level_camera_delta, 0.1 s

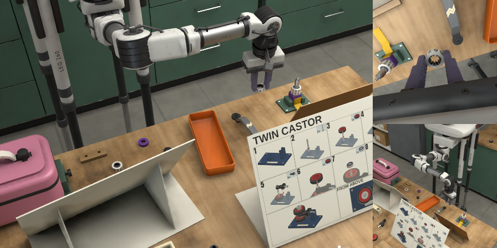R 194 918 1131, -1 100 1, -97 0 -25, 29. Base. Camera 1055, -2 69 73, 100 3 0

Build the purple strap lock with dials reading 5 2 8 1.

R558491530500509500471 B500500500
